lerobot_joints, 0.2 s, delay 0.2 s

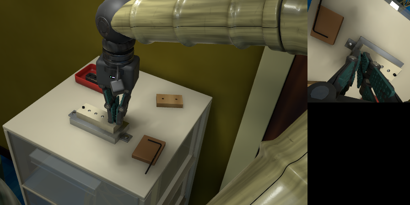R joints 139 29 63 124 -53 -69 63, 514 -1 934, 0 1 -100, -26 97 1, 6. Torso joints 419. Camera 15 -325 1446, 71 33 -63, 47 -88 7
{"j1.pos": 139.2, "j2.pos": 28.9, "j3.pos": 63.1, "j4.pos": 124.4, "j5.pos": -53.1, "j6.pos": -69.1, "j7.pos": 63.1, "grip.pos": 5, "t1.pos": 418.9}

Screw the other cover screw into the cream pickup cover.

{"j1.pos": 149.4, "j2.pos": 24.6, "j3.pos": 51.9, "j4.pos": 125.4, "j5.pos": -45.0, "j6.pos": -61.5, "j7.pos": 109.8, "grip.pos": 0, "t1.pos": 417.8}
